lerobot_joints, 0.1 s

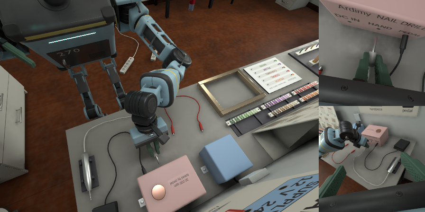R joints 104 46 -23 142 -103 89 43, 433 -145 313, 67 58 -46, 64 -77 -3, 110. L joints 102 22 -59 87 -133 96 51, 660 132 46, 41 1 -91, 1 -100 0, 13. Torso joints 293. Base. Camera 808 72 595, -48 24 -84, 41 91 2
{"right_j1.pos": 104.4, "right_j2.pos": 46.2, "right_j3.pos": -22.8, "right_j4.pos": 142.2, "right_j5.pos": -103.1, "right_j6.pos": 89.1, "right_j7.pos": 43.2, "right_grip.pos": 100, "left_j1.pos": 102.2, "left_j2.pos": 22.1, "left_j3.pos": -58.6, "left_j4.pos": 86.6, "left_j5.pos": -132.9, "left_j6.pos": 95.5, "left_j7.pos": 51.0, "left_grip.pos": 12, "t1.pos": 292.8, "forward.pos": 0.0, "left.pos": 0.0, "turn_left.pos": 0.0}

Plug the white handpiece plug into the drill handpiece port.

{"right_j1.pos": 104.3, "right_j2.pos": 46.2, "right_j3.pos": -22.8, "right_j4.pos": 142.2, "right_j5.pos": -103.1, "right_j6.pos": 89.1, "right_j7.pos": 43.2, "right_grip.pos": 100, "left_j1.pos": 102.5, "left_j2.pos": 21.5, "left_j3.pos": -58.7, "left_j4.pos": 85.0, "left_j5.pos": -133.1, "left_j6.pos": 94.8, "left_j7.pos": 50.5, "left_grip.pos": 0, "t1.pos": 292.8, "forward.pos": 0.0, "left.pos": 0.0, "turn_left.pos": 0.0}
